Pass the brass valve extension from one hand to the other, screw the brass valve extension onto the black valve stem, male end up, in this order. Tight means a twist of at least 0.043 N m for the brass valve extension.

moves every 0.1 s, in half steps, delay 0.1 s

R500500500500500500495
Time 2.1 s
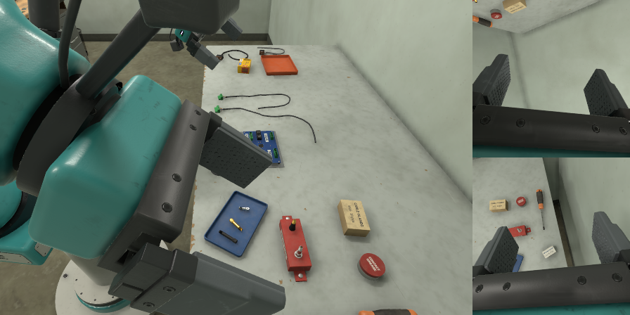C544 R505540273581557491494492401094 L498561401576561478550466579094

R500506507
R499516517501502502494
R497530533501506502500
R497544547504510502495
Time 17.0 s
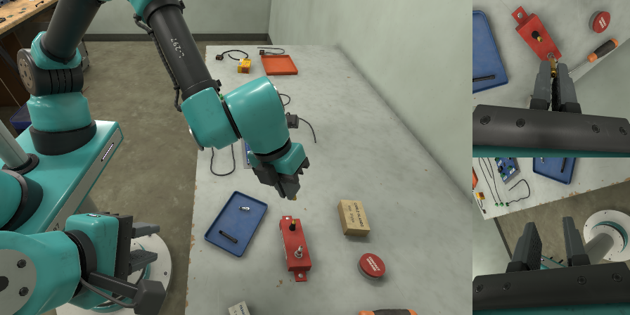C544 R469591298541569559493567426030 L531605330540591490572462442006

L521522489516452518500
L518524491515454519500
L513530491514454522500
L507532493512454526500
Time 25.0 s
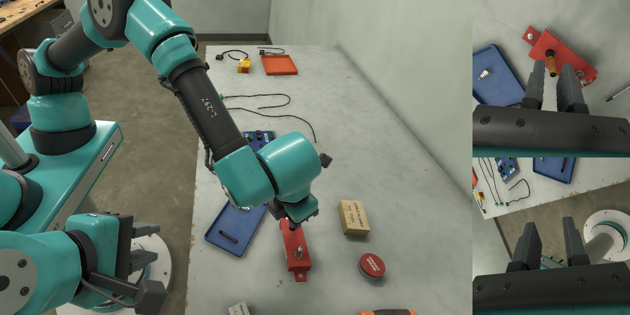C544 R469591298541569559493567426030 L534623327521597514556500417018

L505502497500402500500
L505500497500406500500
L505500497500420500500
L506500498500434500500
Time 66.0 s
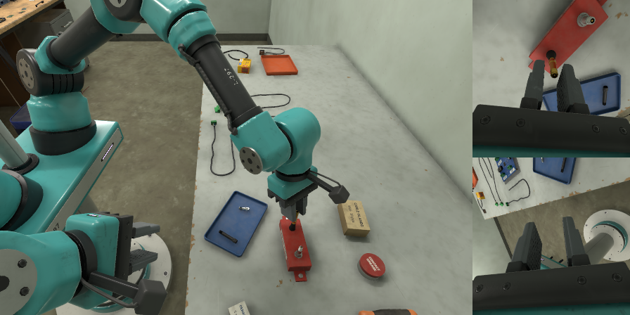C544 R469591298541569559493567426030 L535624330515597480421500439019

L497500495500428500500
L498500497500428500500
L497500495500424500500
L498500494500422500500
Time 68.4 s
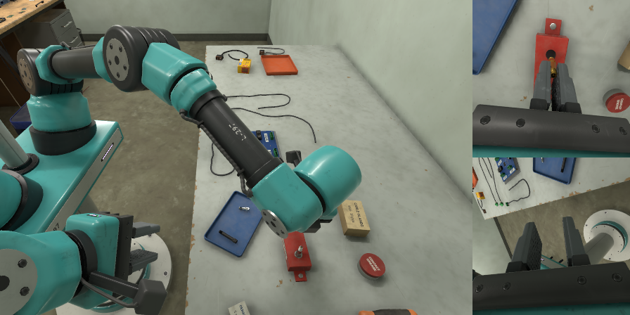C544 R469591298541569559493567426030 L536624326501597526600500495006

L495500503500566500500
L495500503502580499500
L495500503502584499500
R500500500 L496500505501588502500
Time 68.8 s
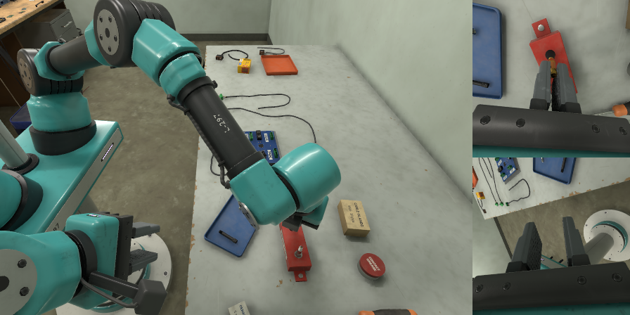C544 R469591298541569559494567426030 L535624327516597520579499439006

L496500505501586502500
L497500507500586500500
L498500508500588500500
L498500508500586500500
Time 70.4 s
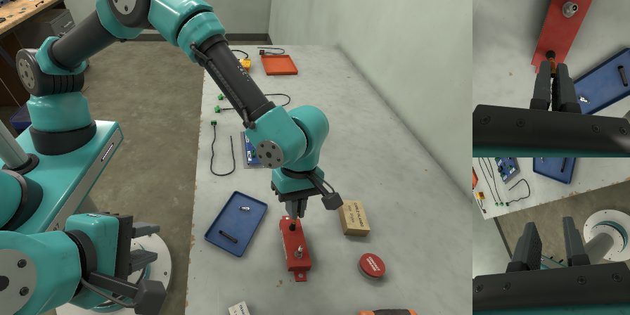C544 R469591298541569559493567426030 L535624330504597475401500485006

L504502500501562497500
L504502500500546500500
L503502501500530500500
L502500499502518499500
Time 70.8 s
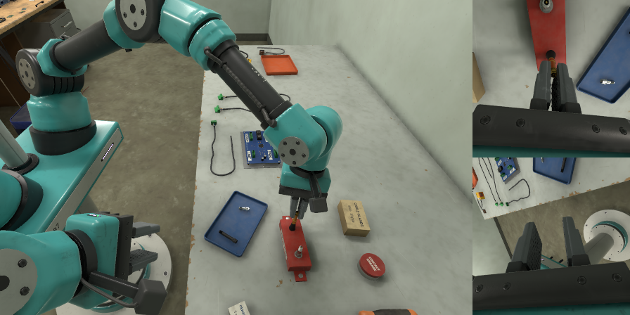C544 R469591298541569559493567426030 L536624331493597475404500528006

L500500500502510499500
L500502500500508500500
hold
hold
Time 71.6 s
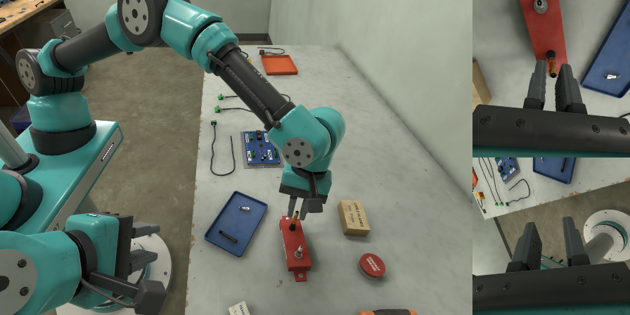C544 R469591298541569559493567426030 L536624331491597476406500534019

hold
L500498500
hold
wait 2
L498500501500472500500
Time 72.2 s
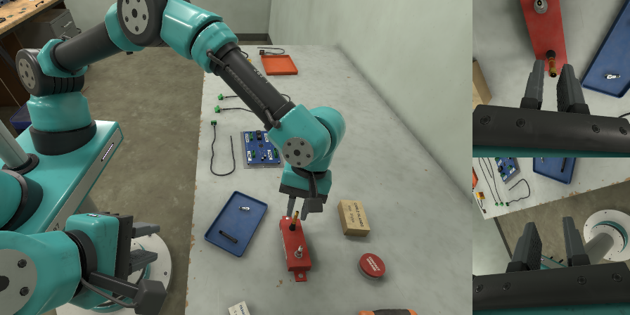C544 R469591298541569559493567426030 L536624331491597476406500533019

L496500500500442500500
L496498500500428500500
L494500499500424500500
L494500499500424500500
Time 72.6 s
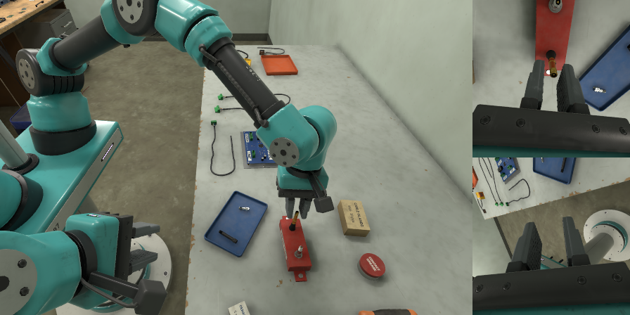C544 R469591298541569559493567426030 L536624331500597474400500499019

L493500497500428500500
L496500498500438500481
L497500499498466501500
hold
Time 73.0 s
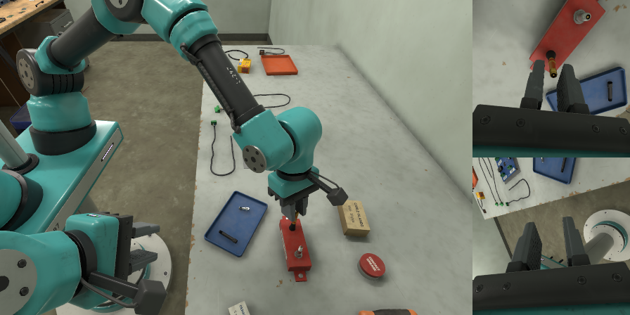C544 R469591298541569559493567426030 L535624330513597478414500448016

hold
L501500502500506500500
L501500502500522500500
L503500501502540499500
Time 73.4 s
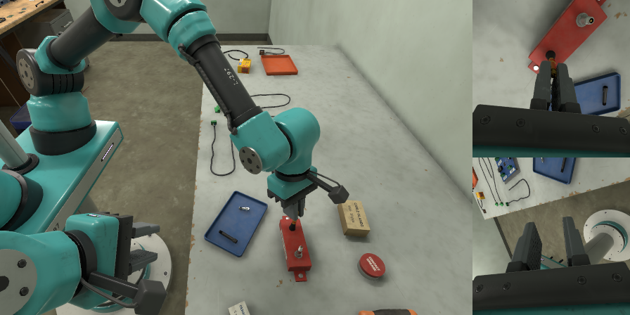C544 R469591298541569559493567426030 L535624330513597478415500448006

L504500502502556499500
L506500501500568500500
L506500501500572500500
L506500501502568499500
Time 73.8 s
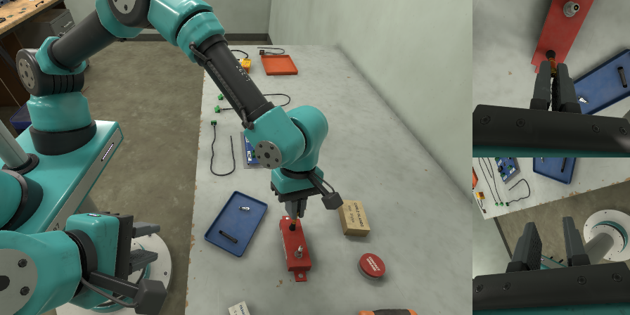C544 R469591298541569559493567426030 L536624331502597474401499490006

L504500500501556497500
L503500498499544498500
L502500499500530500500
L502500499500518500500
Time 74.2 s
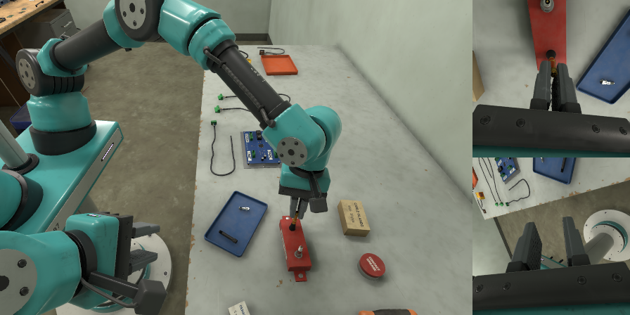C544 R469591298541569559493567426030 L536624331494597475403500525006

L500500500500512500500
L500500500500510500500
hold
hold
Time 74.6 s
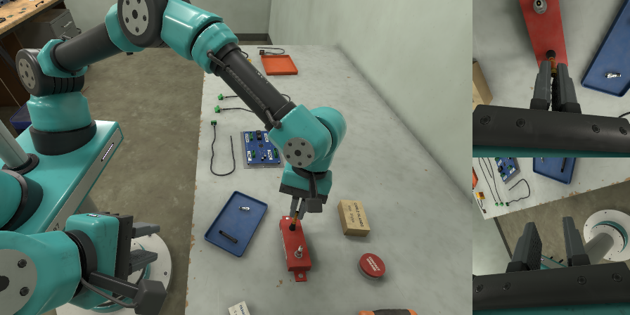C544 R469591298541569559493567426030 L537624331491597476407500536006

L500500500500500500513
hold
hold
hold
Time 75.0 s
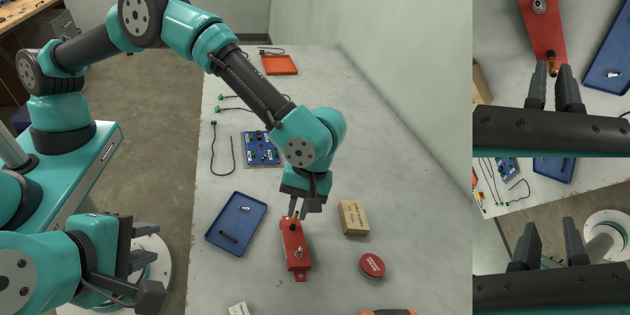C544 R469591298541569559493567426030 L537624331490597476407500536019

hold
hold
L498500501500474500500
L496500500500448500500
L496498500500430500500
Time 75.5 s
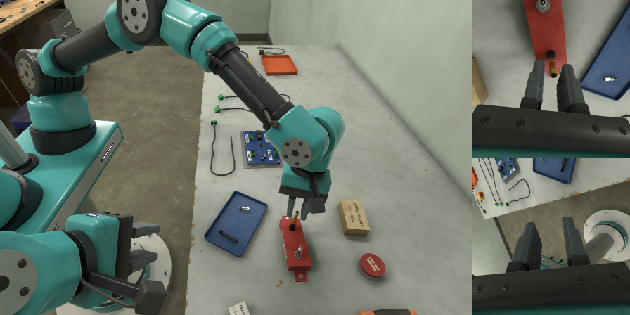C544 R469591298541569559494567426030 L536624331495597475402500518019

L494500499500422500500
L494498499500424500500
L494500499500432500481
L497500499500454500500
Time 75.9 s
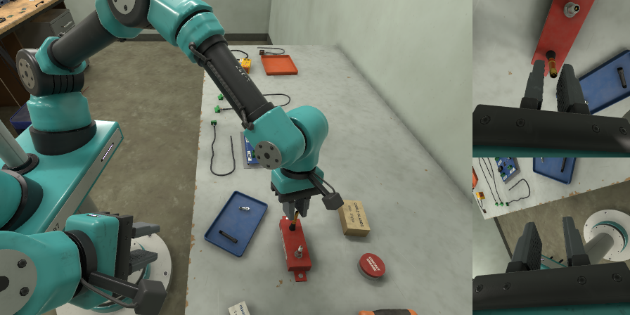C544 R469591298541569559493567426030 L535624330508597476405500469019

L497500499500480500500
L500500500
hold
hold
L501500502500512500500
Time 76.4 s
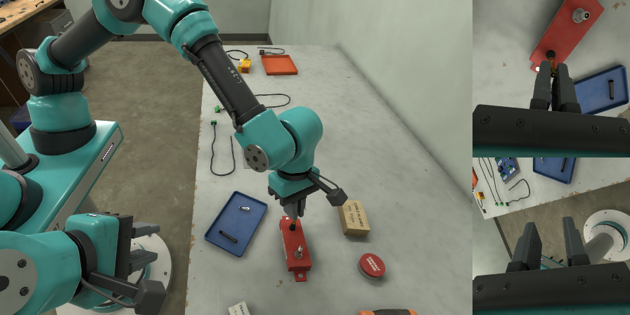C544 R469591298541569559493567426030 L535624330511597477411500455006

L503500501500524500500
L503500501500530500500
L503500501500534500500
L503500501499528498500
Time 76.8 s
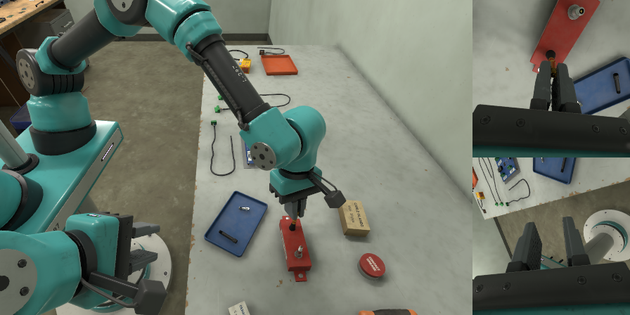C544 R469591298541569559493567426030 L535624331507597476404500471006

L503500501499518498500
L501500502500512500500
L500500500502512499500
L500500500502512499500
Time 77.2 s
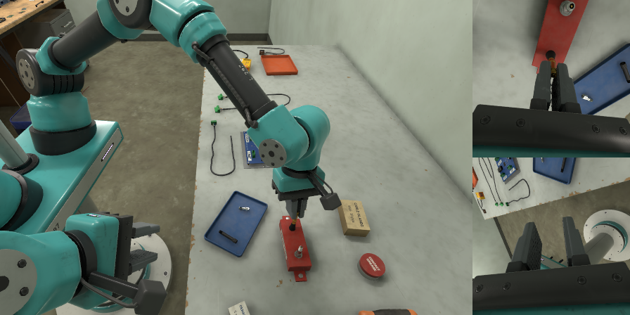C544 R469591298541569559493567426030 L535624331504597474401500485006

L502500499500514500500
L503500501500524500500
L503500501500532500500
L503500501500536500500
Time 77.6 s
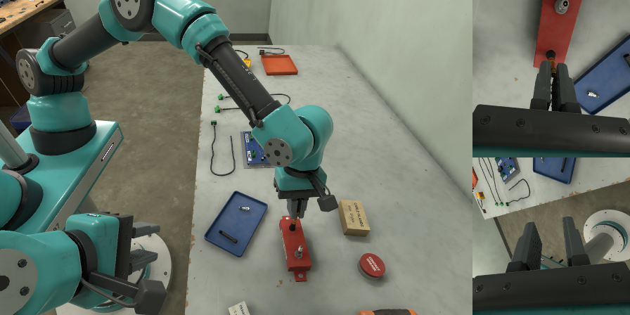C544 R469591298541569559493567426030 L536624331501597474400500497006

L502500499500536500500
L502500499502532499500
L498500501500488500500
hold
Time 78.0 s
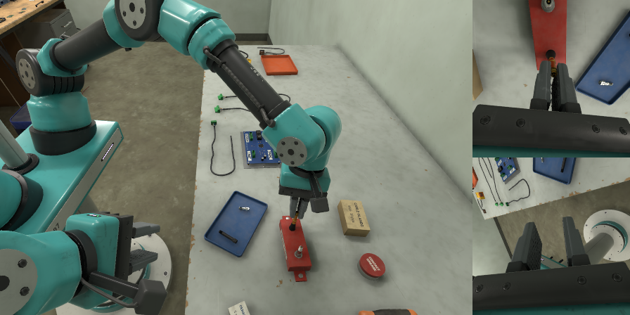C544 R469591298541569559493567426030 L536624331494597475402500521006

hold
L500500500
hold
L500500500500508500500
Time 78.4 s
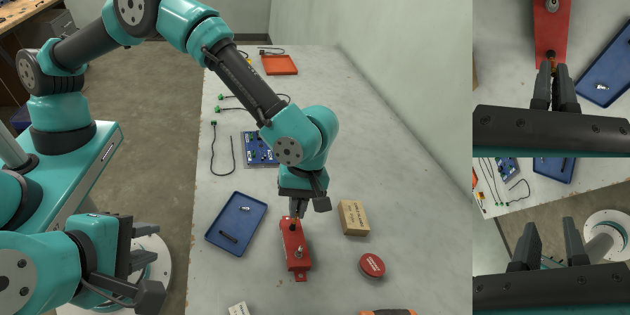C544 R469591298541569559493567426030 L536624331497597474401500512006

L502502499500522500500
L502502499500532500500
L502502499500532500500
L502502499500524500500
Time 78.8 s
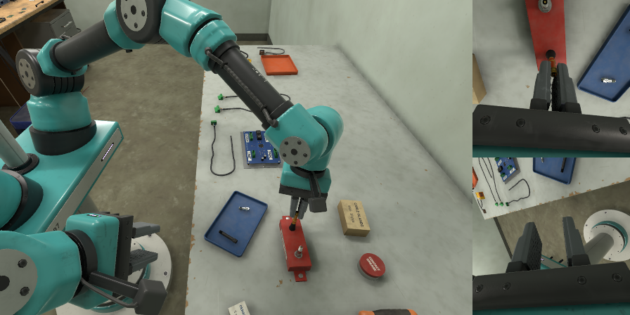C544 R469591298541569559493567426030 L536624331491597475405499531006

L499502498502512499500
hold
hold
L500500500
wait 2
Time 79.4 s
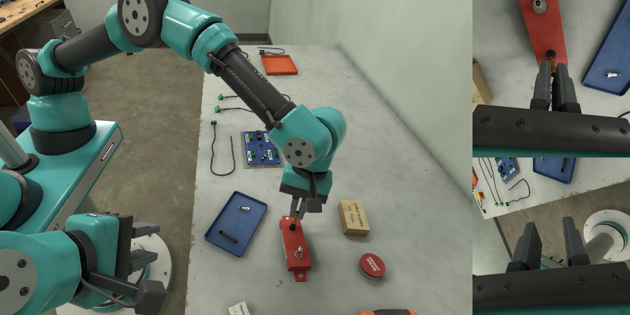C544 R469591298541569559493567426030 L537624331490597476407500536006

hold
L500500500500500500513
hold
hold
hold
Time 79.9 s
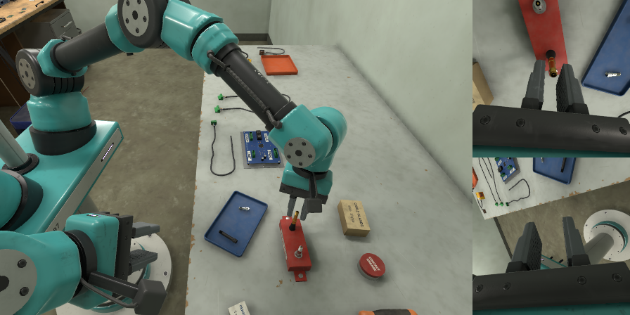C544 R469591298541569559493567426030 L537624331490597476407500536019

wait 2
L499480506500500500513
L498458511500500500520
L489440519
L476432522500500500514
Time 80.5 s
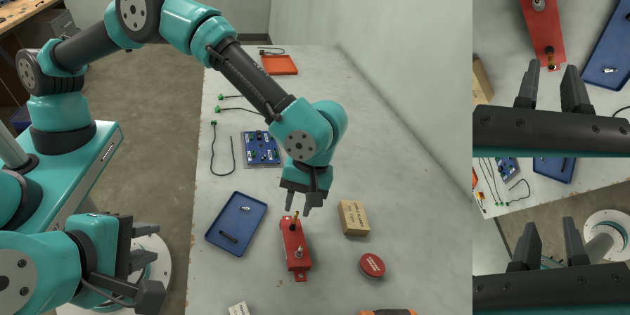C544 R469591298541569559493567426030 L536618332491597476407500536037

L464430525
L452438526500500500506
L443444527
L441452526501500502507
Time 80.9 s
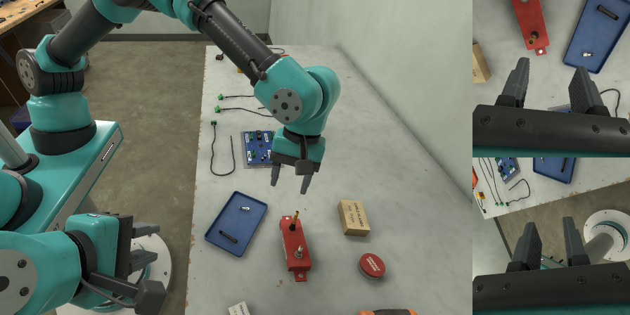C544 R469591298541569559494567426030 L529605337491597476407500536053

L449464521
L463478512
L478490507
hold
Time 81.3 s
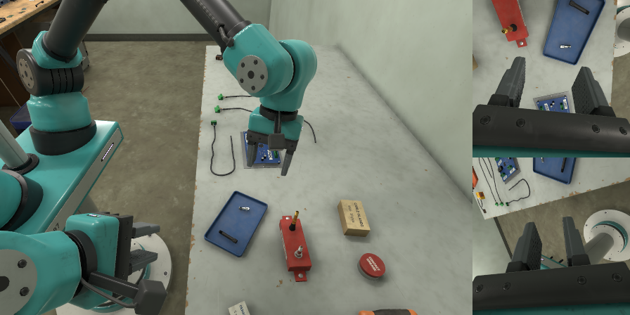C544 R469591298541569559494567426030 L518597341491597476407500536060

hold
hold
hold
hold
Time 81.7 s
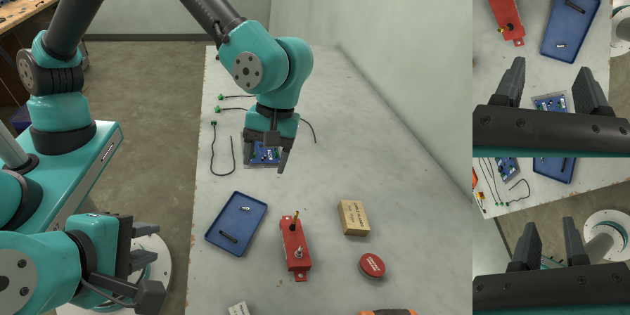C544 R469591298541569559493567426030 L517597342490597477407499536060

hold
hold
hold
hold
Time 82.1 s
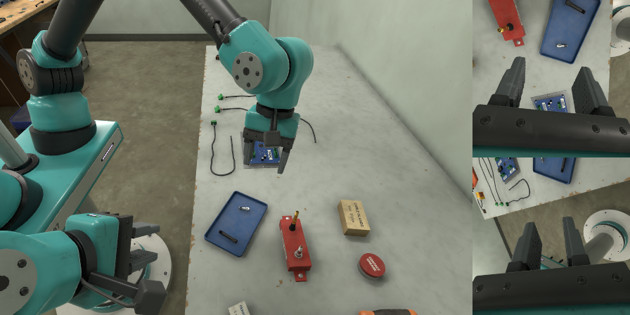C544 R469591298541569559493567426030 L517597342490597477407499536060

done
